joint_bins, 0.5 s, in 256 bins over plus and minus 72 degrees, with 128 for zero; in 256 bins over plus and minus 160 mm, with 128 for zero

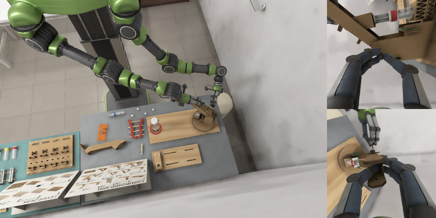R joints -60 62 35 13 -81 -10, 449 538 1069, 18 83 -52, 30 46 84, 0, tips 0 -8 145, 12 6 146, -12 6 146. L joints 75 28 61 54 -90 -111, 435 663 956, 88 -48 4, 15 21 -97, 5, tips 0 12 145, 12 -10 146, -12 -10 146. Torso joints 637. Base. Camera 852 271 2096, -36 5 -93, 17 98 -1

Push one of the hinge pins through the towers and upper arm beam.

128 127 130 128 127 128 0 128 128 128 128 128 128 128 128 128 126 127 130 128 130 130 0 128 128 128 128 128 128 128 128 128 128 128 128 128
